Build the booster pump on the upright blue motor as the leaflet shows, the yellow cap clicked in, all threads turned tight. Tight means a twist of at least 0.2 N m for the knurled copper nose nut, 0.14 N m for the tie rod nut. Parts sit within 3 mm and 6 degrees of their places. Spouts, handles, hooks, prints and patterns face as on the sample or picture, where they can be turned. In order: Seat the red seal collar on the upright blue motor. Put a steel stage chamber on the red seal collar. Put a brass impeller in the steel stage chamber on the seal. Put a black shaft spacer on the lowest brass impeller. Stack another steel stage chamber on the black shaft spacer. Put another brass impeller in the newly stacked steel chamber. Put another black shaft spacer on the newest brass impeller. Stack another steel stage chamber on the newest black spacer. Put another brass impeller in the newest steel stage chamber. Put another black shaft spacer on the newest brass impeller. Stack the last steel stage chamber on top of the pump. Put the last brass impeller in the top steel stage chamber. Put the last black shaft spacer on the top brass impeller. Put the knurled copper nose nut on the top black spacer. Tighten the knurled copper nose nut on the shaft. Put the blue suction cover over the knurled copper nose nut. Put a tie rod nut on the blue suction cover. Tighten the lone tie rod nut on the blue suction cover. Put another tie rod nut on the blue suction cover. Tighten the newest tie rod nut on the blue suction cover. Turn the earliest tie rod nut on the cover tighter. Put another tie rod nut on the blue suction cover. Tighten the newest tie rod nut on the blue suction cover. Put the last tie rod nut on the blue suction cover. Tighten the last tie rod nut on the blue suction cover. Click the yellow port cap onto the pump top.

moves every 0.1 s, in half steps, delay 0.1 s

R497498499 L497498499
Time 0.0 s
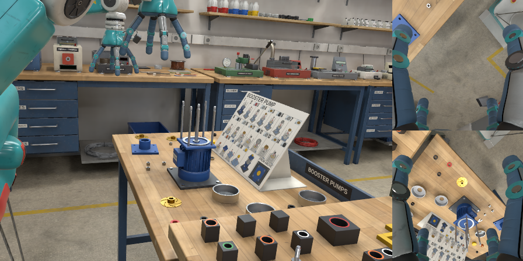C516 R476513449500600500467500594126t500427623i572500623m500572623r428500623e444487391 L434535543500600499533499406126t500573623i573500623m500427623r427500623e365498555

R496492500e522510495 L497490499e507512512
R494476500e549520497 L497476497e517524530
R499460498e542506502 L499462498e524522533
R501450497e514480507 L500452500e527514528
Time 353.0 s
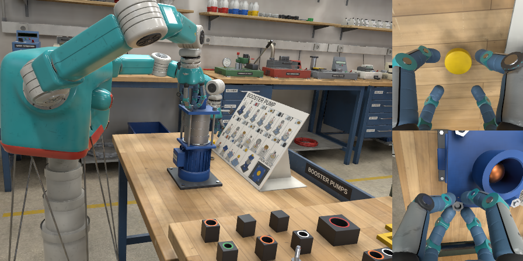C516 R499556523508598517596497473015t500487623i515500623m500515623r487500622e469498447 L526610635500600500587500451060t500537623i537500623m500464623r464500623e461540662

R498498501490382480500t500496500i501500501m500501500r497500501
R498496501492382480500t500500501
R498496501492382480500i498500500m500498500e509520496
R498498501490384480500t500502500
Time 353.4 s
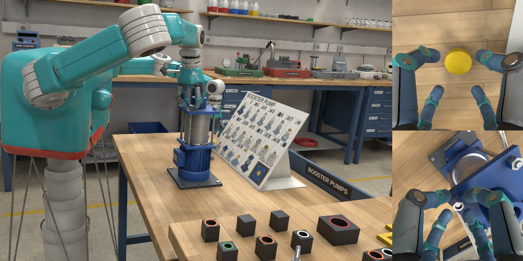C516 R499556522508598517580483558025t500481623i519500623m500519623r481500623e471503445 L526610635500600500587500451060t500537623i537500623m500464623r464500623e461541662

R496498502490384480500
R498498501490384480500e508518499
R498498501490382480500
R498496501490382480500
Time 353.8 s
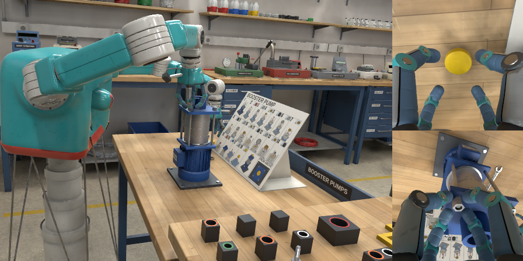C516 R499556522508598516505483598021t500482623i517500623m500517623r482500623e473507445 L526610635500600500587500451060t500537623i537500623m500464623r464500623e461540662

R497498499492382480500e506516500
R497498499492382480500
R497496499490384480500
R498498501490384480500
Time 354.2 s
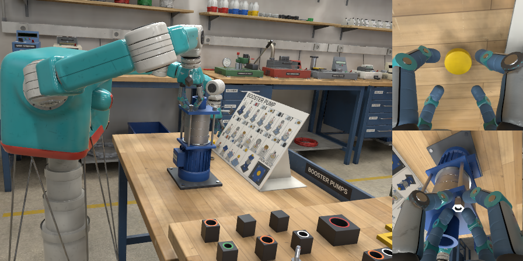C516 R499556522508598517425495566021t500482623i517500623m500517623r483500623e475511444 L526610635500600500587500451060t500537623i537500623m500464623r464500623e461540662

R498498501492382480500t500502500i499500500m500499500r501500500e506518500
R498498501491382482500t500505500i496500500m500495500r504500500
R498498501489384483500
R499500503489418489500t500505500i495500500m500495500r505500500e506508510
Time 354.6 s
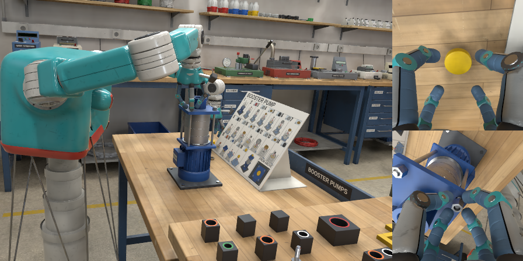C516 R499556522508598516402510485018t500484623i517500623m500516623r484500623e476516445 L526610635500600500587500451060t500537623i537500623m500464623r464500623e461540662

R499500503490464497500t500505500i495500500m500495500r505500500
Rt500505500i495500500m500499500r500500499
Rt500501499i498500499m500497499r502500499
Rt500506496i490500494m500489494r510500495
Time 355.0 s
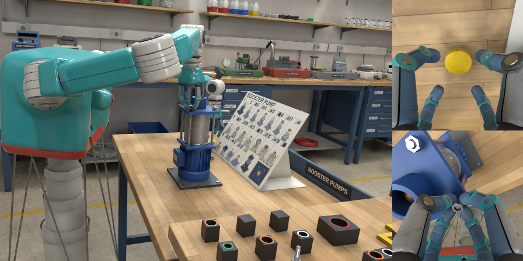C516 R499557523506599512415512449010t500489624i513500624m500513624r487500624e477516447 L526610635500600500587500451060t500537623i537500623m500464623r464500623e461540662

Rt500511493i484500490m500482490r518500491
R498498501500502500500t500510494i486500492m500484491r515500492
R497498499502536504500t500512493i483500490m500482489r518500490
R497498499504582509500i482500489m500481488r518500489
R497498499507610512500t500512493m500480488r519500489e493480499
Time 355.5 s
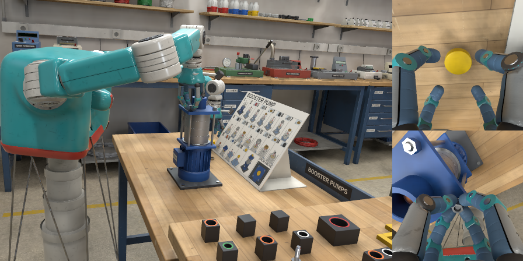C516 R499557523506599512406510467008t500490622i511500622m500511623r488500623e477516447 L526610635500600500587500451060t500537623i537500623m500464623r464500623e461540662

R497498499508618514500i481500488r519500488
R498498501508618514500t500513492m500479487r520500487
R498498501506618515500i481500488e494482500
R498496501508618514500t500513492i480500487m500477485r521500486
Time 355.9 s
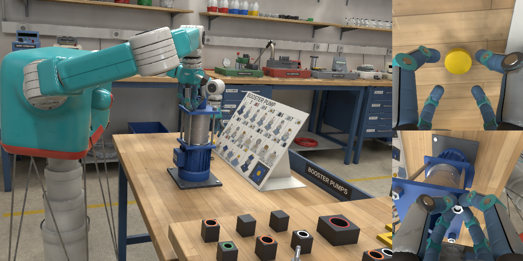C516 R499557523507599512414500551008t500491622i511500622m500511623r489500622e476511447 L526610635500600500587500451060t500537623i537500623m500464623r464500623e461540662

R498496501508618514500t500513492i479500487m500476484r522500486
R498496501508618514500t500515491i477500485m500474482r523500484e492480501
R499496503508618514500r524500484
R499496503508620514500e490476502
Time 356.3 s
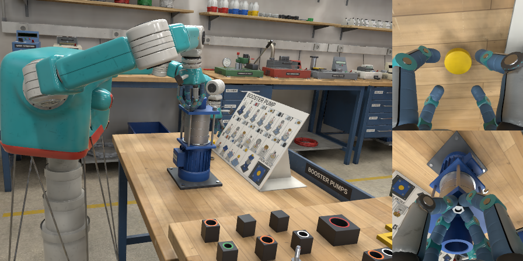C516 R499557522507599512474490596007t500491622i511500622m500512623r489500622e474508447 L526610635500600500587500451060t500537623i537500623m500464623r464500623e461540662

R499496503508618514500t500514491m500474481
R501496502508618514500i476501484r523501485
R501496502508618514500e488476503
R501496502508618514500
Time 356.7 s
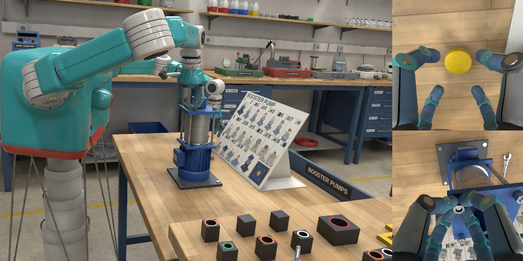C516 R499557522506599512559487580007t500491622i511500622m500512623r490500622e473504448 L526610635500600500587500451060t500537623i537500623m500464623r464500623e461540662

R503496501508620514500
R503496501510618513500e489476505
R502496499508620514500i476501484m500473481r522501486
R502496499508618514500i476501483r522501486
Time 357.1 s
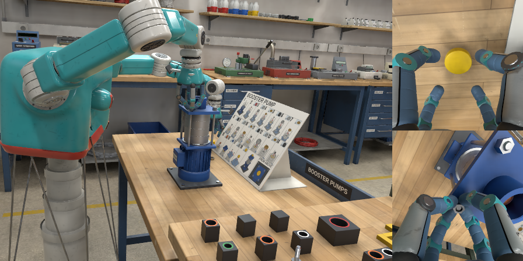C516 R499557523506599512600493504007t500491622i512500623m500511623r490500622e470499449 L526610635500600500587500451060t500537623i537500623m500464623r464500623e461540662

R504496498507616512500t500513493i477501485m500476484r520501488e484474509
R503496497507584508500t500506497i489501494m500488494r510501495
R501494497507536501500t500500499i501500500m500501500r501500500
R500494496504472494500t500499499i502500500m500502500r499500500
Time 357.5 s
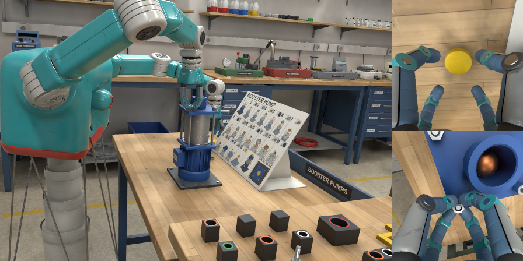C516 R499557523507599513572504431008t500490623i512500623m500512623r489500622e467494450 L526610635500600500587500452060t500537623i537500623m500464623r464500623e461541662

R500494496500418485500t500498499i503500500m500503500r498500500
R501496497496390480500t500497499i503500499m500504499r497500499e508522484
R500498500492384480500t500494500i505500500m500507500r494500500
R498498501490384480500t500494500
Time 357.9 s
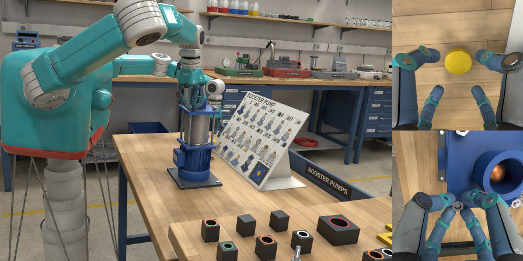C516 R499557523508598517599494484016t500485622i515500623m500515623r487500622e469498447 L526610635500600500587500451060t500537623i537500623m500464623r464500623e461540662

R497498499490382480500t500497501i501500500m500502500r497500501e512524493
R497498499492382480500t500500501
R496496502492382480500
R498498501490382480500m500499500e510522498
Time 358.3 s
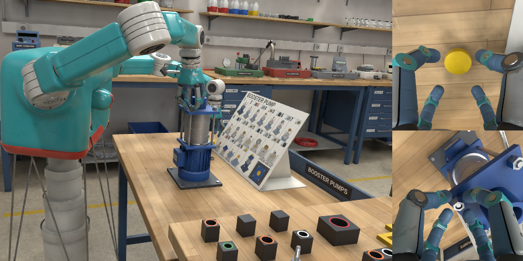C516 R499557523509598517580483557024t500482623i518500623m500519623r482500623e471502445 L526610635500600500587500451060t500537623i537500623m500464623r464500623e461540662

R498498501490382480500
R496498502490382480500e508518499
R496498502490384480500m500501501
R498498501490384480500
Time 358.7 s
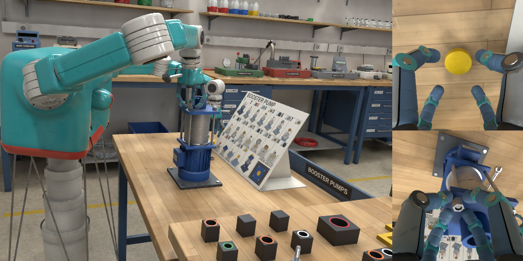C516 R499557522508598517504483598021t500483623i518500623m500517623r483500623e473507445 L526610635500600500587500451060t500537623i537500623m500464623r464500623e461540662

R500498500490382480500e507516501
R500496500492384480500
R497496499492384480500
R496498500490382480500e506516498
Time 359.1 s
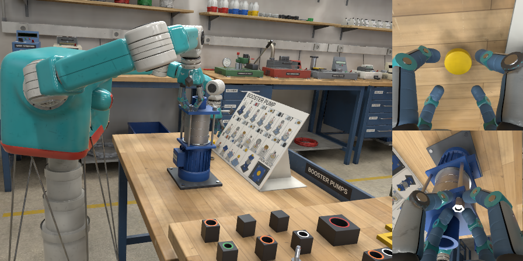C516 R500557522509598517419497558022t500482623i517500623m500518623r483500623e475512444 L526610635500600500587500451060t500537623i537500623m500464623r464500623e461540662

R496498502490382480500t500502500i499500500m500498500r501500501
R499498503490382480500t500505500i495500500m500494500r504500500
R498500501489384483500t500505500r505500500
R498500501489418489500t500505500i495500500m500494500r506500500e506508510
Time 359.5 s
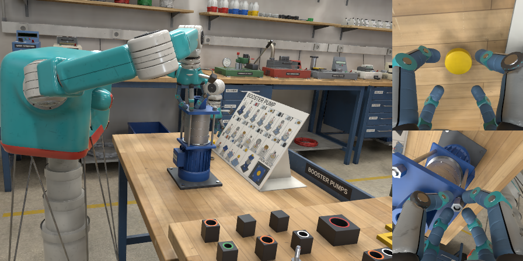C516 R499557523508598516402511485019t500484623i517500623m500516624r484500623e476515445 L526610635500600500587500451060t500537623i537500623m500464623r464500623e461540662

R499498503492466497500t500505500i495500500m500494499r505500500
R498498501494492500500t500505500i497500500m500499500r500500499
Rt500505497i492500496m500491495r508500496
Rt500511492i482500489m500481488r518500489
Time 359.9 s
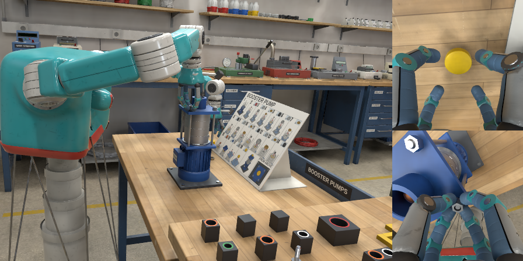C516 R499557523507599513415512449010t500489624i513500624m500512624r487500624e477516447 L526610635500600500587500451060t500537623i537500623m500464623r464500623e461540662

Rt500517488i475500482m500473481r526500483
R498498501500502500500r525500483
R498496501504536505500i477500484m500475483
R497496499506584510500
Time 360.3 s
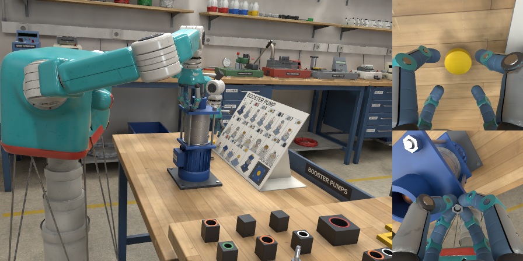C516 R499557523506599512414512449008t500490622i511500622m500511623r489500623e477516447 L526610635500600500587500451060t500537623i537500623m500464623r464500623e461540662

R497496499508610514500e492480497
R497496499506618515500
R497496499506618515500
R498496501508618514500e491478499
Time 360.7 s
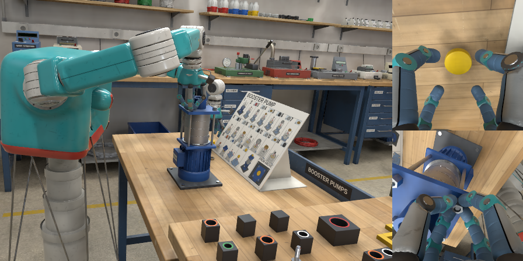C516 R499557523506599513402504520007t500490622i511500622m500511623r489500623e476513447 L526610635500600500587500451060t500537623i537500623m500464623r464500623e461540662

R497496499508618514500
R498496501508618514500
R498496501507618517500
R498496501509618516500t500514491m500474482e490476502
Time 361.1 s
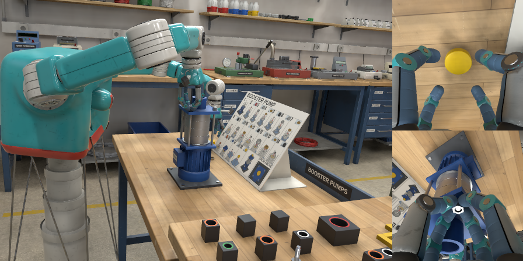C516 R499557523507599513454492588007t500491622i511500622m500511623r489500623e475509447 L526610635500600500587500451060t500537623i537500623m500464623r464500623e461540662

R498496501508618514500
R498496501508618514500
R500496500509618516500e491478504
R500496500509618516500i477501485m500473481r524501484
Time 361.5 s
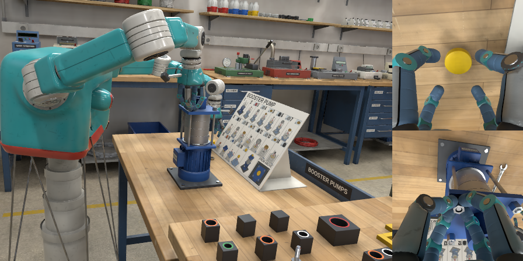C516 R499558522507599513540486591007t500491622i511500622m500511623r489500622e473504447 L526610635500600500587500451060t500537623i537500623m500464623r464500623e461540662

R501496502508618514500
R500496500508618514500i477501484r523501485e488476507
R500496500508618514500i476501484r523501485
R502496499509620516500i476501483r523501484
